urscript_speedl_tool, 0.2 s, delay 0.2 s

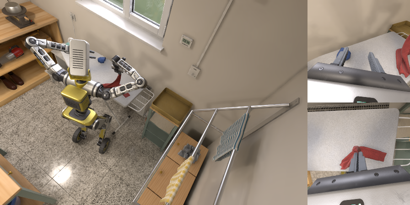R -121 1133 1118, 11 96 25, 93 -1 -37, 3. L -399 1138 1327, 81 44 39, 36 14 -92, 60. Base. Camera 2195, 14 80 58, 98 -18 0

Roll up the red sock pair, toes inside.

speedl(in_tool([0.019, -0.012, -0.008, 0.01, 0.00, -0.04]), a=5) # right
rq_move(255) # right
speedl(in_tool([0.000, 0.000, 0.000, 0.00, 0.00, 0.00]), a=5) # left
rq_move(116) # left
set_base([0.000, 0.000, 0.00])
